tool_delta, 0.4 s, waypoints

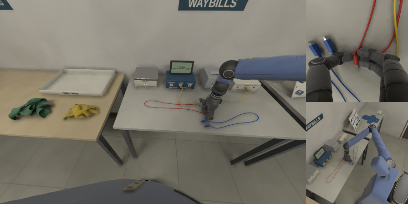R 382 635 466, 3 100 -1, 14 0 99, 11, tips 0 -21 159, 15 10 160, -15 16 160. Base. Camera 637, 0 73 68, 100 0 0

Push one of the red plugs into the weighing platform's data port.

R500499501500500500497t500500500i500493500m500500501 B500500500
